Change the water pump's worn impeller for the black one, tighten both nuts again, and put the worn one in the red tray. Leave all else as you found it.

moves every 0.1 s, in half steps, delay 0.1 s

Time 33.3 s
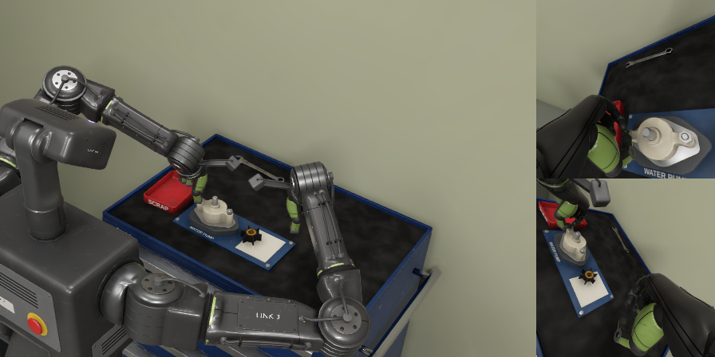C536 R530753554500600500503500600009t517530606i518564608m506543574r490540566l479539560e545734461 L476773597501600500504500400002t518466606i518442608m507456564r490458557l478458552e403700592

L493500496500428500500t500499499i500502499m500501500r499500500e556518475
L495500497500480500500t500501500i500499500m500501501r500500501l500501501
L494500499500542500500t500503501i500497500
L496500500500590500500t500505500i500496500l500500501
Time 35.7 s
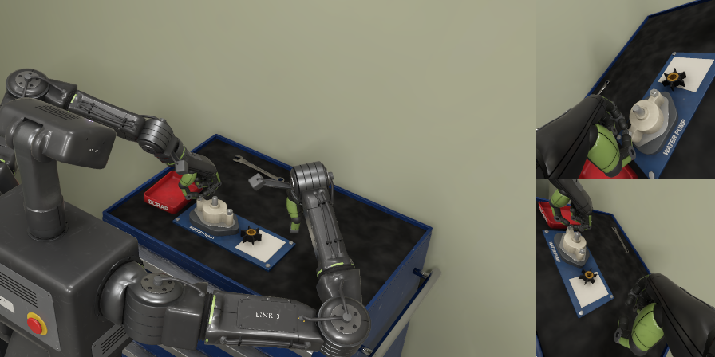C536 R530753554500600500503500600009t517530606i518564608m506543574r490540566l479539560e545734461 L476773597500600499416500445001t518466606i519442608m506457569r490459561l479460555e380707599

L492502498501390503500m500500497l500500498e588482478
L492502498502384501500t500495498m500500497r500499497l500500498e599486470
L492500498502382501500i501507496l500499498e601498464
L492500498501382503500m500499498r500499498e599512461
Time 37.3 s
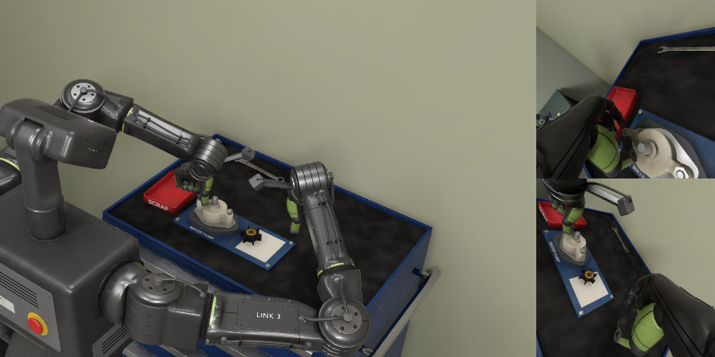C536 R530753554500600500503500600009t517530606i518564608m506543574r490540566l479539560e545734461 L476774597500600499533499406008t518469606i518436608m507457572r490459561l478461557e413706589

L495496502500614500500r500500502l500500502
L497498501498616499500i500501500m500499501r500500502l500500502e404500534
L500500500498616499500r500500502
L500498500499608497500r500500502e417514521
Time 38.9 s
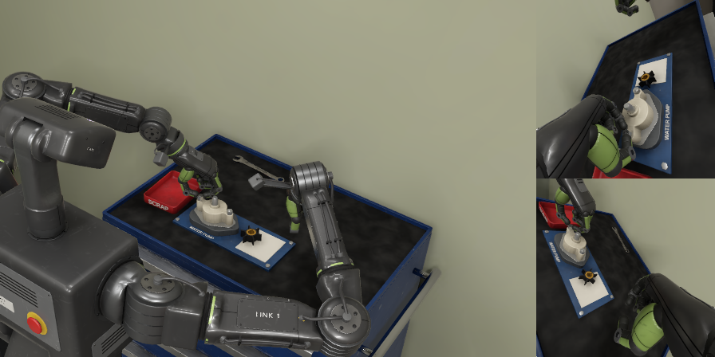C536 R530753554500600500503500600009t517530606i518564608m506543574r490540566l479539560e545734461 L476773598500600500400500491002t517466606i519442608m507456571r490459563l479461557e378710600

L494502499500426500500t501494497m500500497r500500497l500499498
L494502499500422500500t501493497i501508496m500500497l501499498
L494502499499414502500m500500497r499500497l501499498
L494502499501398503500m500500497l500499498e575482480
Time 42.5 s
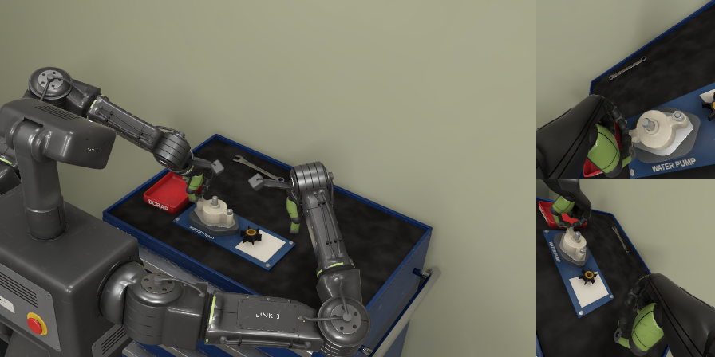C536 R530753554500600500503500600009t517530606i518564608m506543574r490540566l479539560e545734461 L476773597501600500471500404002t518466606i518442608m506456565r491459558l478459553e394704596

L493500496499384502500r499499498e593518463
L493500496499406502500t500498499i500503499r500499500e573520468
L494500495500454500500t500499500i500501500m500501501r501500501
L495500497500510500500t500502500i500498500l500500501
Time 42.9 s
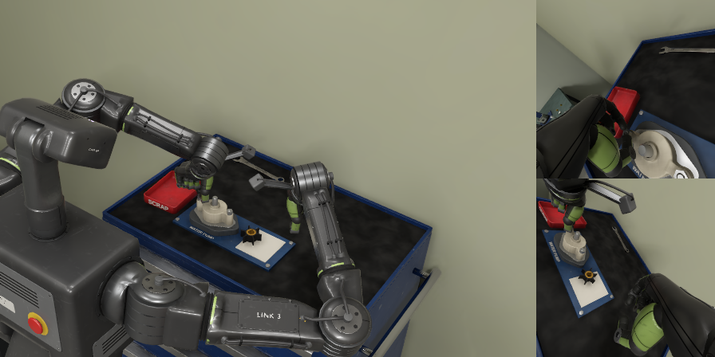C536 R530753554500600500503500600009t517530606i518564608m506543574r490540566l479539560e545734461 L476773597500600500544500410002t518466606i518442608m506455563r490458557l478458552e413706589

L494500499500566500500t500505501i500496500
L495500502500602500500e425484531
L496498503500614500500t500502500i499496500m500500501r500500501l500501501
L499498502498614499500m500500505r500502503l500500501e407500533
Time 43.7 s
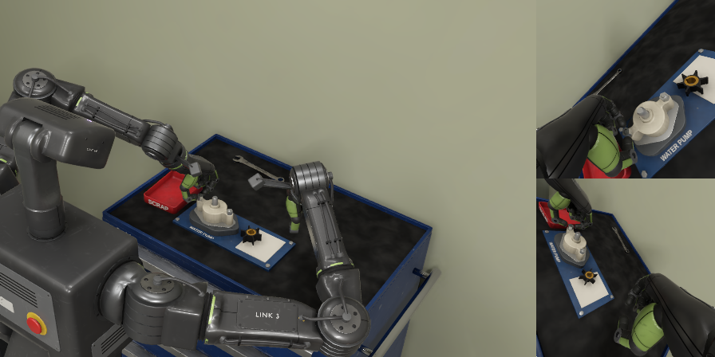C536 R530753554500600500503500600009t517530606i518564608m506543574r490540566l479539560e545734461 L475774598499600500422499437008t518470606i518437608m506457571r490461562l478460555e385706598

L502494501499576497500m500500502r500500502
L502496501499572497500m500500502r500500502l501500502e483522507
L501496498499570497500e495538509
L500496500501560498500l500500502e501560512
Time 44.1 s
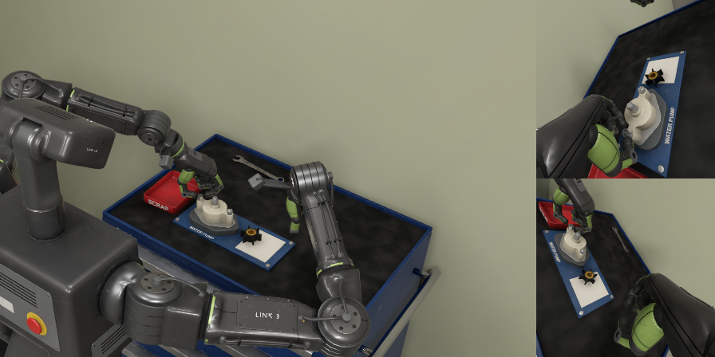C536 R530753554500600500503500600009t517530606i518564608m506543574r490540566l479539560e545734461 L476773598500600500401500489008t518470606i518437608m506457573r490460565l478460557e378709600

L497500501500534500500
L496500498500512500500
L497496496l501501501
hold
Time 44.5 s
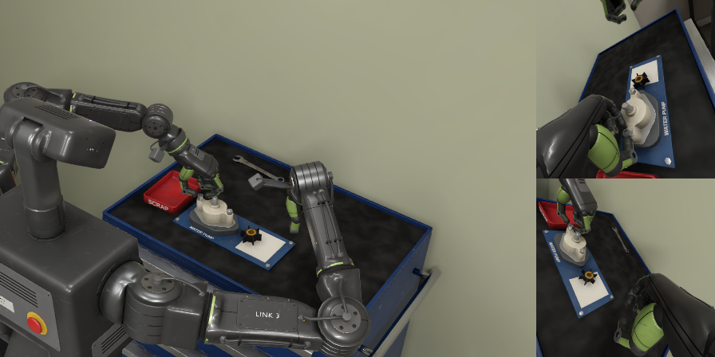C536 R530753554500600500503500600009t517530606i518564608m506543574r490540566l479539560e545734461 L476773598500600500401500511008t518470606i518436608m506457574r490460566l478460559e377717601

L496500498
L497504501500504500500
L497508501500506500500t500495500i501506500
L497506501
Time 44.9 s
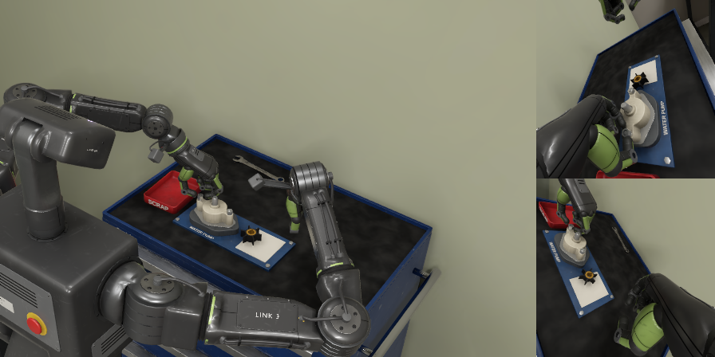C536 R530753554500600500503500600009t517530606i518564608m506543574r490540566l479539560e545734461 L476774598500600500401500513008t518470606i518437608m506457574r490460566l479461560e377717601

L496504498
L496500498t499500500i500501499
Lt500500499i500503498m500500499r500500499l500500499
Lt501498498i501505497m500500497r500500497l500500498
L498498499500492500500t501497498i501506497l501500497
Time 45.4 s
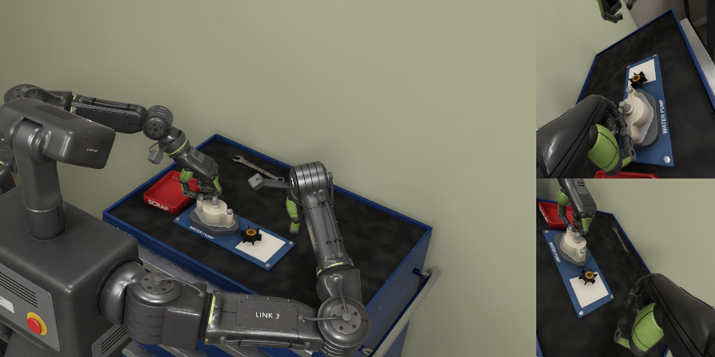C536 R530753554500600500503500600009t517530606i518564608m506543574r490540566l479539560e545734461 L476775598500600500401500513003t517467606i518441608m506457574r490460566l479461560e377718601

L496498500500464500500t500496498i501506497m500500497r500500497
L494496499502440501500t500496498i501506498m500500497r500500497l501500497
L494496499502430501500m500500497r500500497e507470495
L494496499501428498500m500500497r500500497l500500498
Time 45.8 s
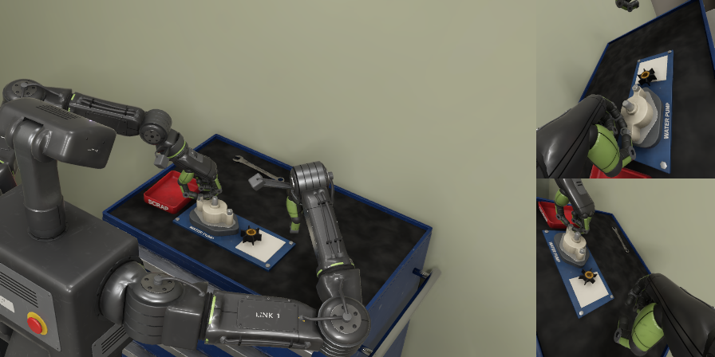C536 R530753554500600500503500600009t517530606i518564608m506543574r490540566l479539560e545734461 L476775598499600500401499489001t518466605i518442608m507457570r490460562l479461556e377714601

L494496499501424498500m500500497r500500497l500500498
L494496499500416500500
L494496499500408500500m500500497r500499498l500499498
L495496497502406501500e577484481
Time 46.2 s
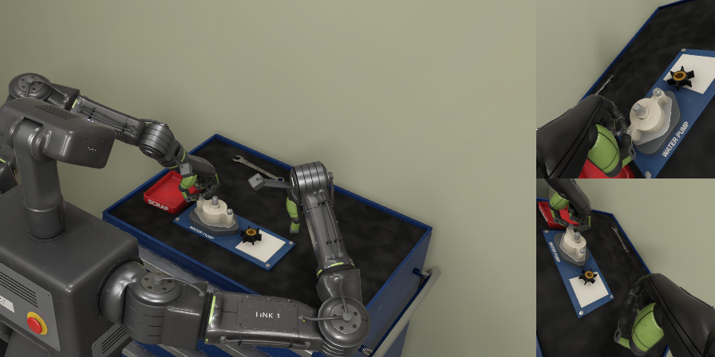C536 R530753554500600500503500600009t517530606i518564608m506543574r490540566l479539560e545734461 L476775598500600500423500436001t518466605i519442608m507457567r490460559l479461554e383710600

L495496497502406501500
L496496495500404500500t500496499m500499498r500499499l500499499e583494473
L496496495500410500500
L495496497502444501500
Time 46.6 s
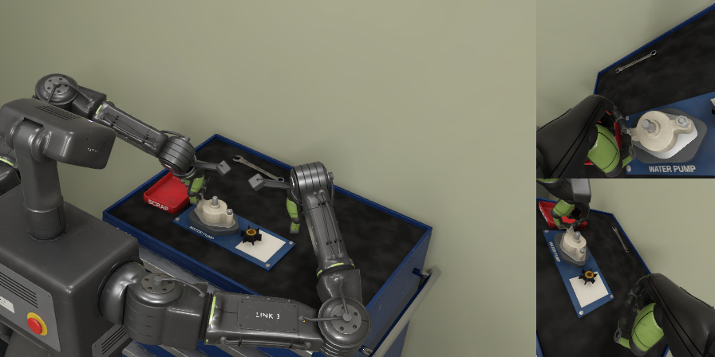C536 R530753554500600500503500600009t517530606i518564608m506543574r490540566l479539560e545734461 L475774597500600500483500401001t518466606i519442608m507457564r490459558l479460552e399708595

L496496498m500499499r499499499l500499499
hold
hold
Lr500498499
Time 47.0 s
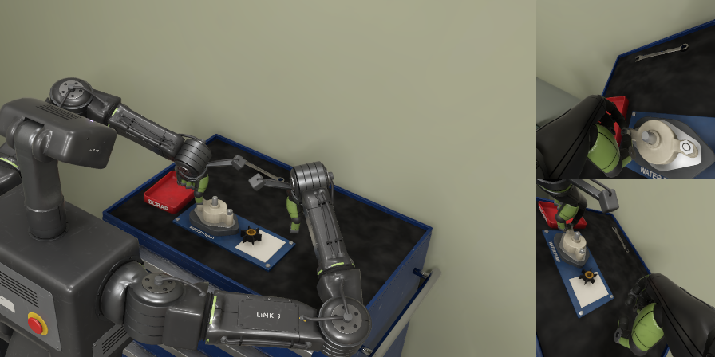C536 R530753554500600500503500600009t517530606i518564608m506543574r490540566l479539560e545734461 L475774597500600500508500400002t518466606i519443608m507455563r490458557l478458551e405708593

hold
hold
L496492500
L496486500
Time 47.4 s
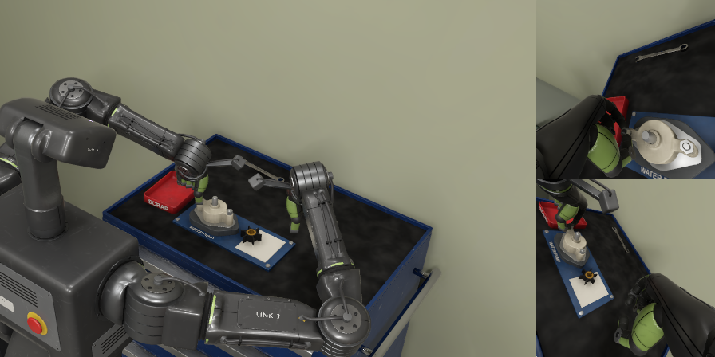C536 R530753554500600500503500600009t517530606i518564608m506543574r490540566l479539560e545734461 L475774597500600500508500400002t518466606i519442608m507455562r490457556l478458551e405708593

L496486500500504500500
L493490501500510500500t501496498i501505497
L490490506498524499500
L486492511499540497500e452492516
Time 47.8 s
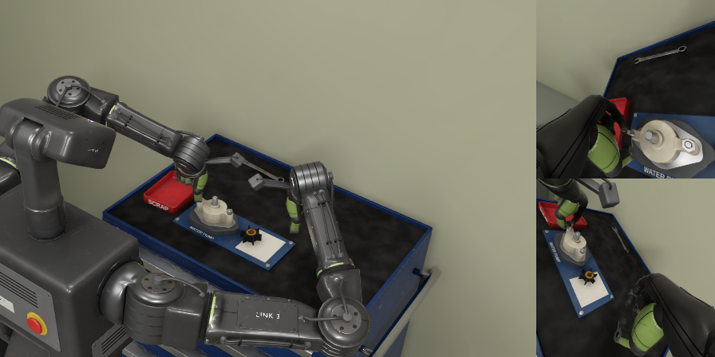C536 R530753554500600500503500600009t517530606i518564608m506543574r490540566l479539560e545734461 L475772597499600500504500400002t518466606i519443608m507455562r490457556l478458551e404707593

L479496514501558498500e431494521
L476502517500568500500e420506524
L478514516500560500500e428518522
L483530511500546500500e450524515
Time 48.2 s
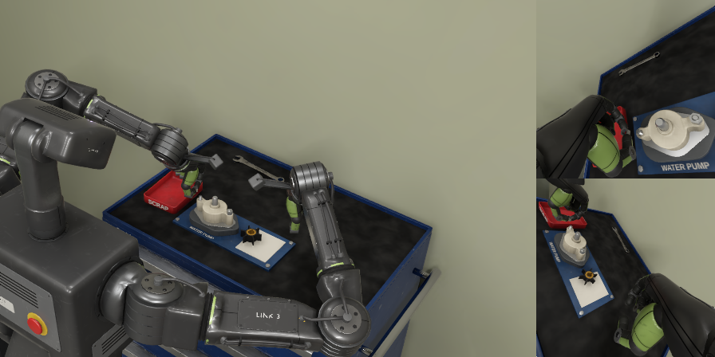C536 R530753554500600500503500600009t517530606i518564608m506543574r490540566l479539560e545734461 L471771600500600500464500407002t518466606i519443608m507455562r490457556l478458551e389706598

L490546506500528500500e474532511
L496554503498512499500e494532508
L498552499
L498542499
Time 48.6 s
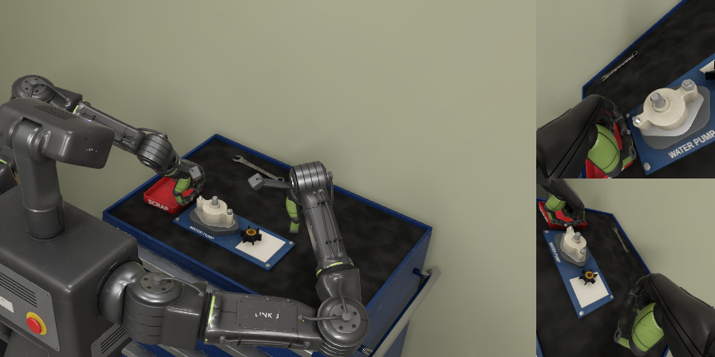C536 R530753554500600500503500600009t517530606i518564608m506543574r490540566l479539560e545734461 L469781602500600500443500418002t518466606i519443608m507455562r490457556l478458551e383712600

L496526498
L496514500
L496506498
hold
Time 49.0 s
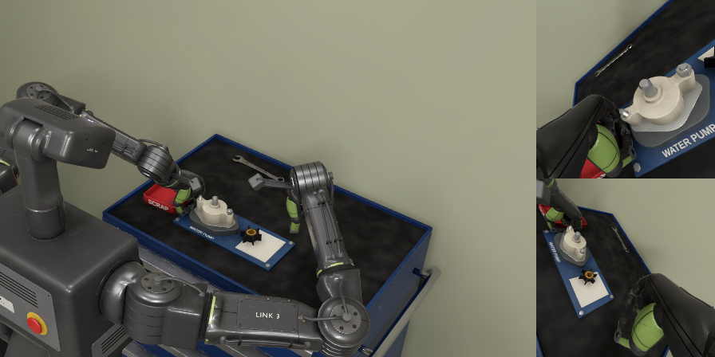C536 R530753554500600500503500600009t517530606i518564608m506543574r490540566l479539560e545734461 L469788602500600500443500418002t518466606i519443608m507455562r490457556l478458551e383716601

hold
Lt500498499i500502499
Lt500501500i500501500
Lt500502500i500498500
L497498501t500504500i500496500
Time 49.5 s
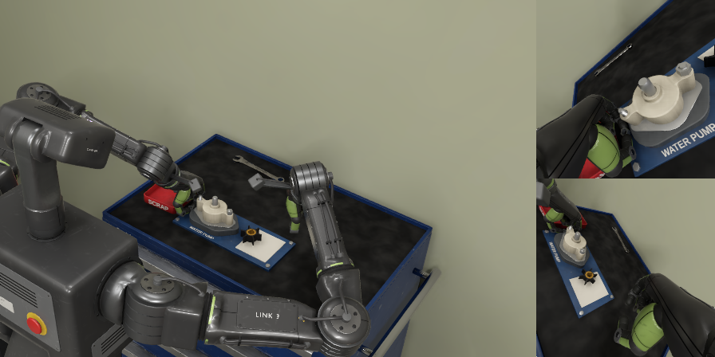C536 R530753554500600500503500600009t517530606i518564608m506543574r490540566l479539560e545734461 L469788602500600500443500418003t518466606i518442608m507455562r490457556l478458551e383716601

L497494501t499506500i499492500m500501503r500501502l500501501
R496498500 L497484501i499492500m500501506r500500504l501503503
R488500505500506500500 L498462499t499501500i499495500r500501504l500501504
R479504514500516500500 L496442498t500499500i500499500m500500506r500503504l500501503
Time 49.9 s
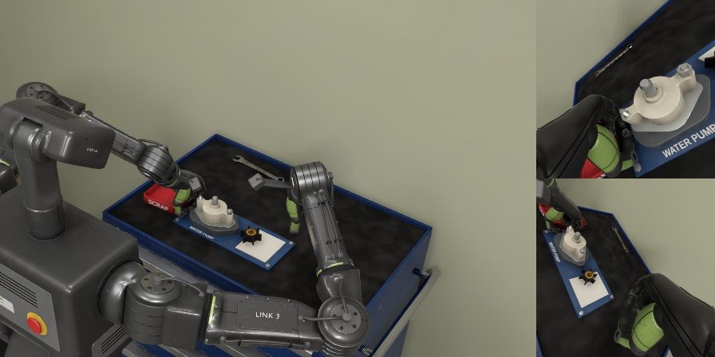C536 R530753554500600500503500600009t517530606i518564608m506543574r490540566l479539560e545734461 L469787602500600500443500418012t518472606i518435608m507456565r490457558l478459552e383716601

R462508530500532500500 L487424503500504500500i500501500m500500506r500503504l500499504e479458494
R445514546498546499500 L475414510500510500500r500500504l501501504e459452492
R429518560499560497500 L452420523500520500500m500500503r500499504l501501504
R418520568501570498500 L431430534500530500500r500500502
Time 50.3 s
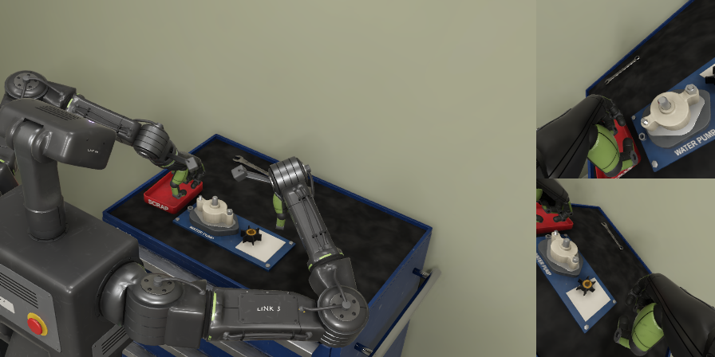C536 R522756560499600499526501597009t517530606i518564608m506543574r490540566l479539560e544734471 L467771603500600500441500419011t518471606i518435608m507456573r490460563l478460557e378707599

R413522572501574498500 L409442546500542500500r500500502
R414522571501574498500e438480648 L397452553500548500500r500501501
R423518562501566498500e438456621 L401460548498546499500
R439514549501554498500e438454599 L416464540501540498500m500500501
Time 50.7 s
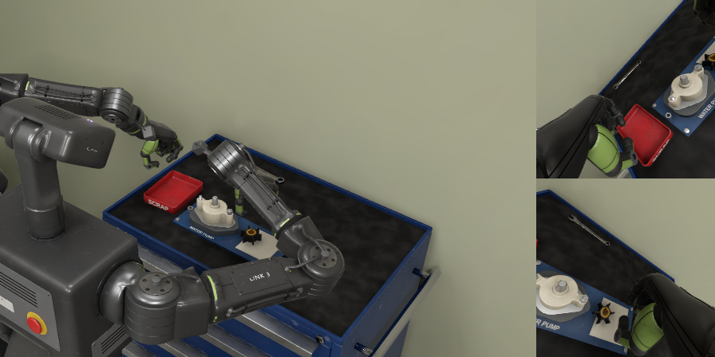C536 R504761575499600499571501570009t517530606i518564608m506543574r490540566l479539560e535733501 L449759612500600500420500439011t518471606i518435608m507456574r490459566l479461559e352708596

R461512532501538498500e451470565 L443476527500528500500e463514485
R480506517502524501500e466480539 L468484515502518501500
R495502504 L487492503
R498498499500502500500
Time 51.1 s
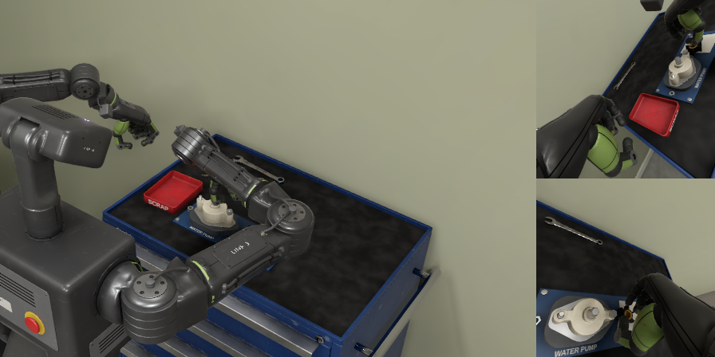C536 R494764584500600500589500545009t517530606i518564608m506543574r490540566l479539560e524726516 L435754620501600500409501458011t518471606i518435608m507456574r490460566l479461559e339712592

L499498497499500502500
hold
hold
hold
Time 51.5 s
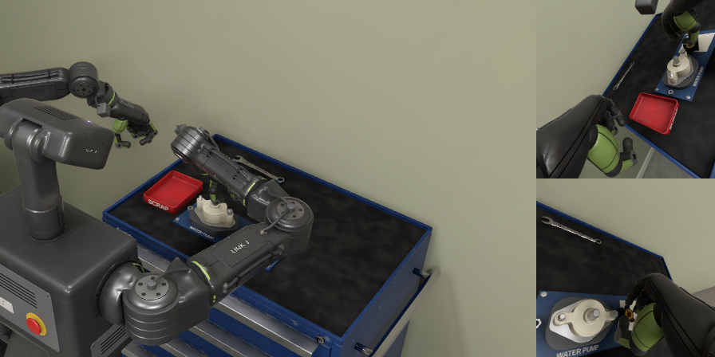C536 R494764584500600500590500544009t517530606i518564608m506543574r490540566l479539560e523725517 L434753620500600500409500459011t518471606i518435608m507456574r490460566l479461559e338712592

R502498496
R505498496 L505496496
R505498494 L505498494
hold
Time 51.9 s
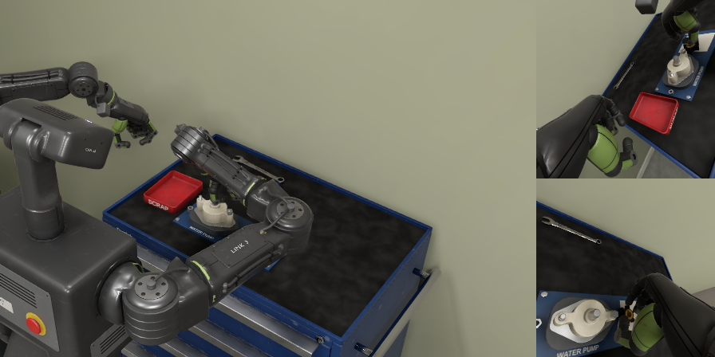C536 R494764584500600500590500544009t517530606i518564608m506543574r490540566l479539560e523725517 L434753620500600500409500459011t518471606i518435608m507456574r490460566l479461559e339712592

hold
hold
R499504497
R499510497e500494500
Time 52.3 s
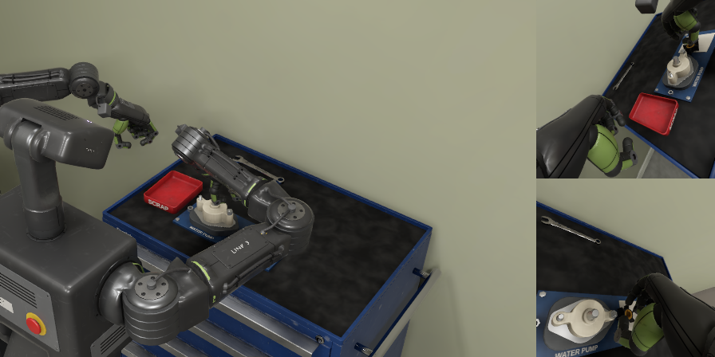C536 R494764584500600500590500544009t517530606i518564608m506543574r490540566l479539560e524725516 L435753619500600500409500459011t518471606i518435608m507456574r490460566l479461559e339712592

R499520497e501484498 L502496496
R501524498e501486498
R501528498e501492498
R501524498502500501500e500498500
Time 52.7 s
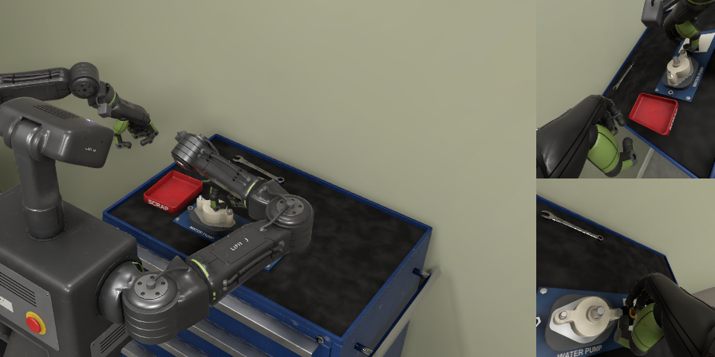C536 R494769584500600500590500544009t517530606i518564608m506543574r490540566l479539560e524724516 L435753619500600500409500459011t518471606i518435608m507456574r490460566l479461559e339711592

R499518497e500504500
R499512497t500505500i500495500
hold
Ri500495500
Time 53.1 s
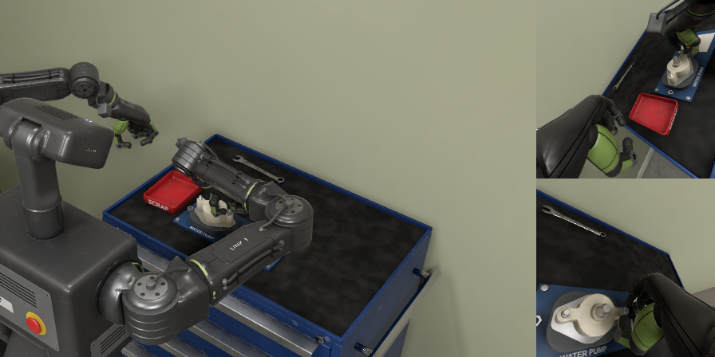C536 R494773584500600500590500544006t517532606i518562608m506543574r490540566l479539560e524724516 L435753619500600500409500459011t518471606i518435608m507456574r490460566l479461559e339711592

Ri500495500
R502498496500496500500t501501499i501496498r500500499
R502500496500472500500t502510494i503488492m500500497r500500497l500500498
R501500498500446500500t502518488i504482486l500500497
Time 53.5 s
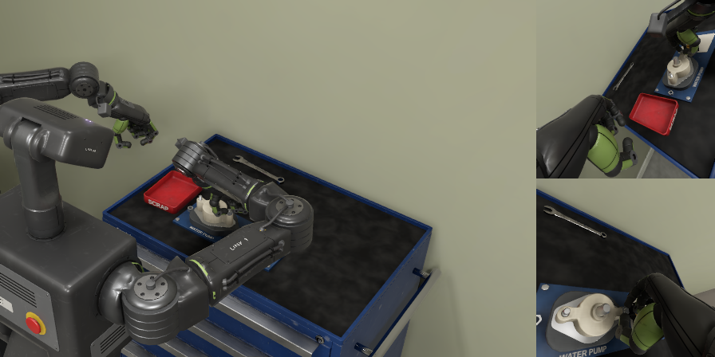C536 R494773584500600500588500547002t518534606i518558608m506543574r490540566l479539560e524724516 L435753619500600500409500459011t518471606i518435608m507456574r490460566l479461559e339711592

R501498498500426500500t502518489i503482488m500500497r500500497l501500497
R500498500501416503500t502519489i502481488m500500497r500500497l501501497e543502439
R499500497501412503500t502518490i503482489m500500497r500500497
R499500497500410500500t502517490i503483489m500500497r500500497l500500498
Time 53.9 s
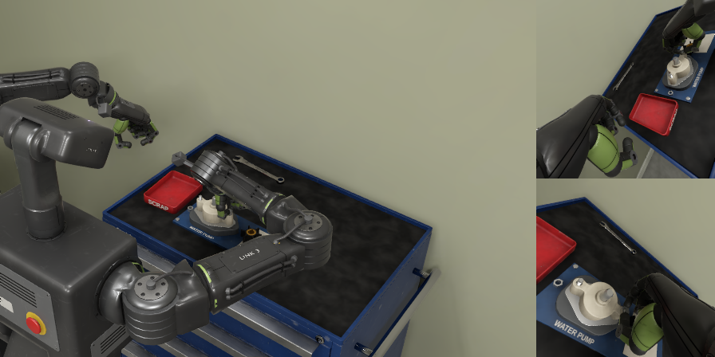C536 R494773585499600500548500588001t518535606i519558608m506544570r490540562l479539556e532724505 L435753619500600500409500459011t518471606i518435608m507456574r490460566l479461559e339711592

R498502499500410500500t502515491i503484490m500500497r500500497l500500498e523508456 Le502500501
R499502497499412502500t501514492i503485491m500500497l500500498 L499498497
R497502496499414502500t502513493i503486492m500500497r500501497l500501498
R497502496499418502500t501510495i502489494r500501498
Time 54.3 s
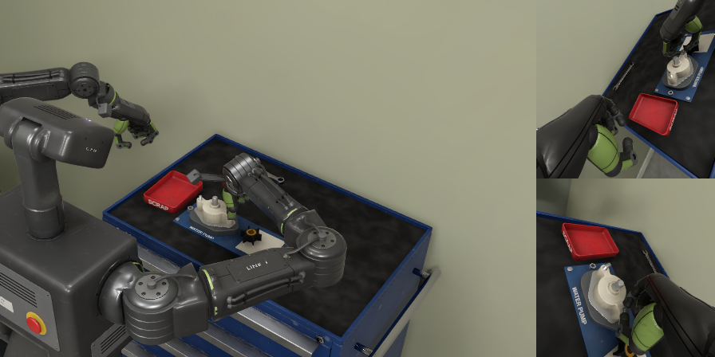C536 R495773585500600500483500599001t518535606i519558608m506544566r490540559l479540553e538725496 L435753619500600500409500459011t518471606i518435608m507456574r490460566l479461559e339711592

R497502496501448503500t501505498i501495498m501500500r499500500
Rt500499500i500501500m500500502r500499502l500499501
Rt500497501i500503500
R497502496498500499500t500495500i499504500
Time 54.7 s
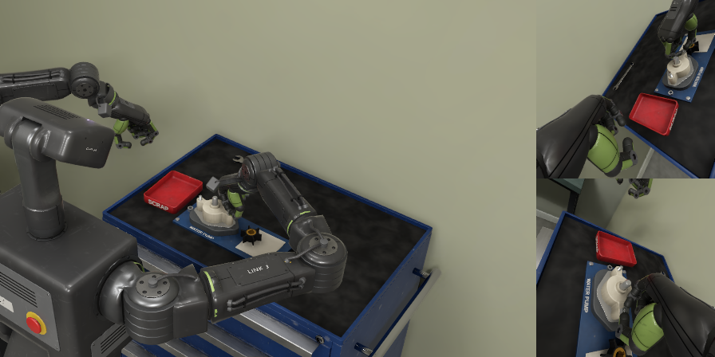C536 R494773585500600501454499589002t518534606i518559608m507543566r490540559l478540553e538728495 L435753619500600500409500459011t518471606i518435608m507456574r490460566l479461559e339711592

R497500496t500496500
Rt500499500i499503500m500500501l501500501
Rm500500504r500500502l501500502
Rm500500505l500500502
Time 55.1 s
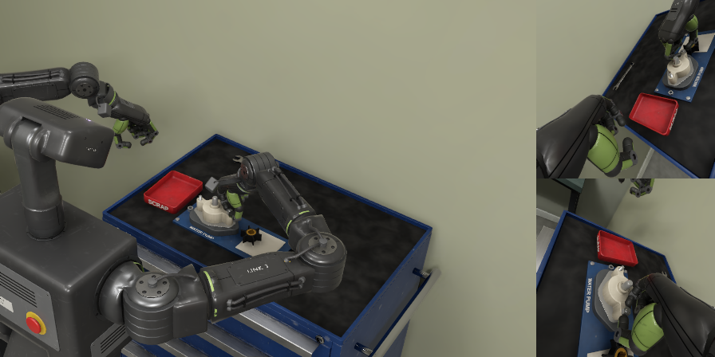C536 R494773585500600500454500589008t518531606i518563608m506543567r490539559l479539554e538728495 L435753619500600500409500459011t518471606i518435608m507456574r490460566l479461559e339711592

Rm500500505r500501504
R499498497m500500502r500501504l500500502
Rm500500502
Rm500500502
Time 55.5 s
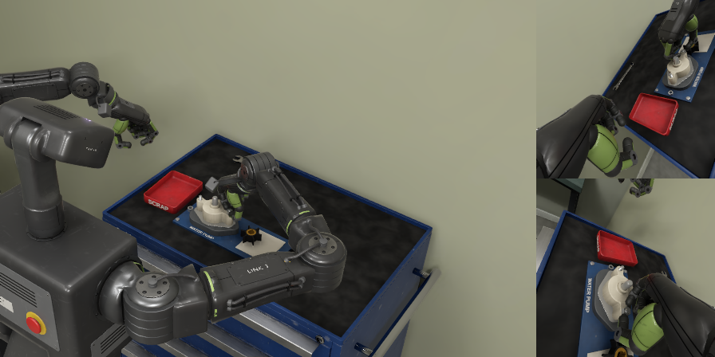C536 R494773585500600500454500589008t518531606i518564608m506543572r491540564l479539556e538728495 L435753619500600500409500459011t518471606i518435608m507456574r490460566l479461559e339711592

Rr500500502l500500502
hold
R499496497500512500500l500500502
R502496496500544500500
R503496495501570498500
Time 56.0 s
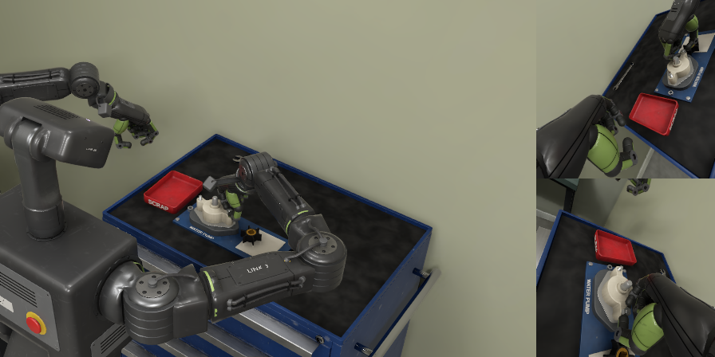C536 R494773585500600500461500592008t518531606i518564608m506543574r491540566l478539559e538728495 L435753619500600500409500459011t518471606i518435608m507456574r490460566l479461559e339711592

R503496495501582498500
R499496497500588500500
R499498497500592500500
R501496498501602498500
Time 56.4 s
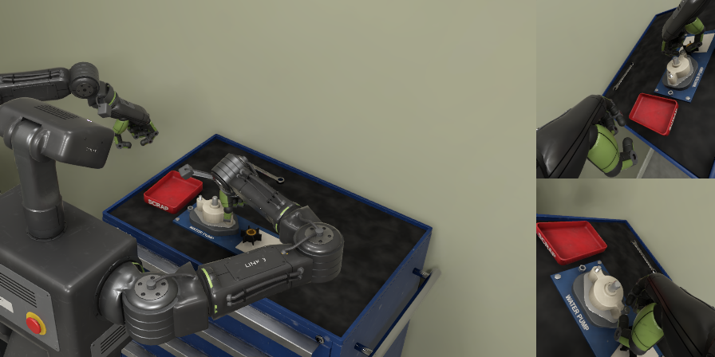C536 R494773584500600500523500597008t518531606i517564608m506543574r491540566l478539559e537725498 L435753619500600500409500459011t518471606i518435608m507456574r490460566l479461559e339711592

R499496497501612498500
R500496496501616498500e438494585
R498498495498616499500t500504500i501495500e428470584
R496498494498616499500i501494500e418436577
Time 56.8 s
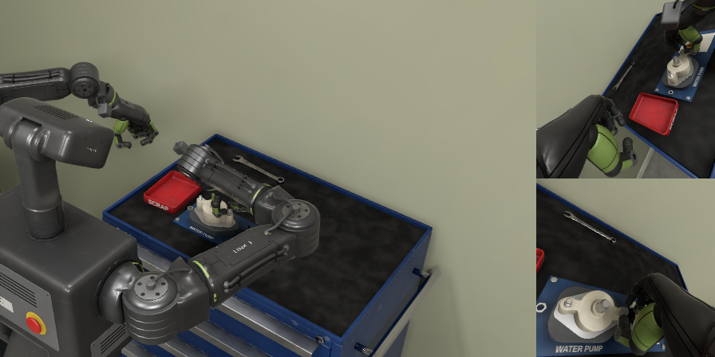C536 R494773584499600501587500549007t518531606i518564608m506543574r491540566l478539559e527723513 L435753619500600500409500459011t518471606i518435608m507456574r490460566l479461559e339711592

R498494495499614497500t500504500e417440565
R500494496499574497500t500500499i500497498
R500496496500522500500t501507496i502492495m500500498r499500498l501500499
R505500496499460502500t501503498i501496497m500500497r500500497l501500497e522488480
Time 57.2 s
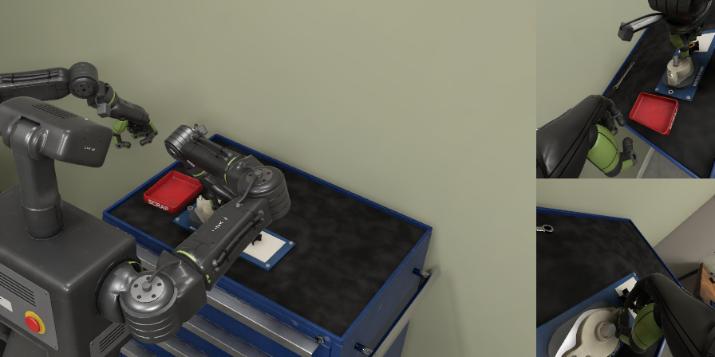C536 R494773584501600500599500486002t518534606i518559608m506543574r491540566l478539559e512714525 L434754620500600500409500459011t518471606i518435608m507456574r490460566l479461559e339711592

R504500497499410502500t500505498i501494498m500500497
R504500497499388502500t500506497i500494497m500500497r500500497
R503500499499384502500t500507497i501493497m500500497r500500497l500501498e568494425
R501502498499382502500t500508496m500500497
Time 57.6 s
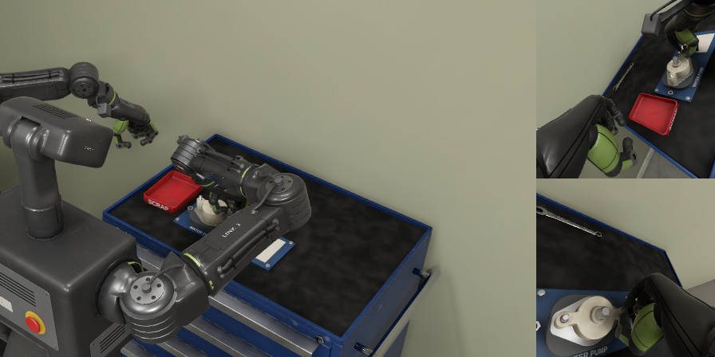C536 R494773584500600500587500549002t518534606i518558607m506543570r490540563l479539556e521711517 L435753619500600500409500459011t518471606i518435608m507456574r490460566l479461559e339711592

R501502498499382502500t500509496i501492496m500500497r500501498l500501498e560510418
R499502497502392501500t500510496i501491496m500500497r500501498l500501498
R499504497502406501500m500500497r500500497
R499504497499412502500t500509496i501492496r500500497l500501498e521516464
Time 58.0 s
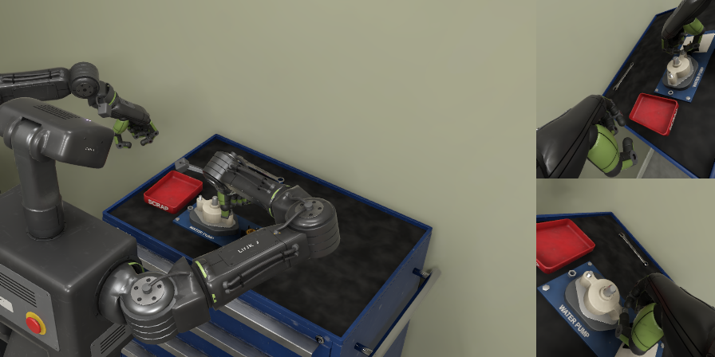C536 R494772585500600500523500597001t518534606i518558608m506543566r490541560l479541554e534712501 L435753619500600500409500459011t518471606i518435608m507456574r490460566l479461559e339711592

R499504497499418502500t500508496m500501498r499501497l500501498
R497504496502424501500t500507496i501493496m500501498
R497504496502432501500t500505497i501495497r500501499
R498504495501458503500t500502499i500498499m500499500r500499501
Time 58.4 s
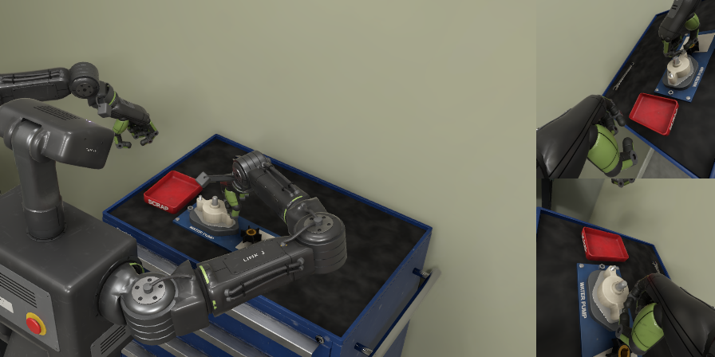C536 R494772585500600500465500594002t518534606i518558608m506544564r490542557l478542552e537716495 L435753619500600500409500459011t518471606i518435608m507456574r490460566l479461559e339711592

R500504496501490503500t500499500i500501500m500499501r501499501l500499501
R500502496500528500500t500496500i499503500
R501502494499558497500t500495501i499504500m500500501
R500498496501570498500t501497500
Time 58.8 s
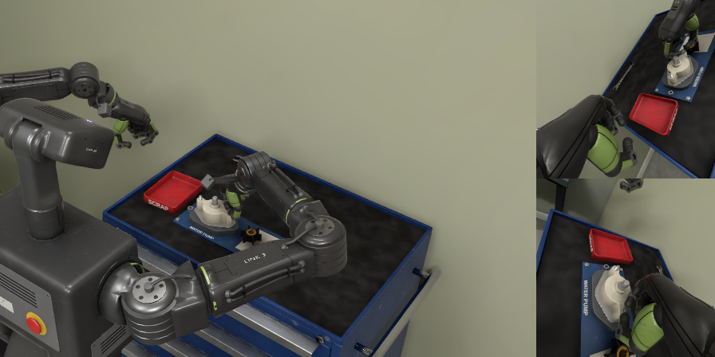C536 R494773585500600500468500595004t518532606i518560607m506543564r491541558l478541552e537718495 L435753619500600500409500459011t518471606i518435608m507456574r490460566l479461559e339711592

R501496498500578500500
R501498498500584500500i500501500m500500502r500500501l501500501
R499498497501590498500t499500500m500500505r499500504l501499504
R500496496501602498500m500500506
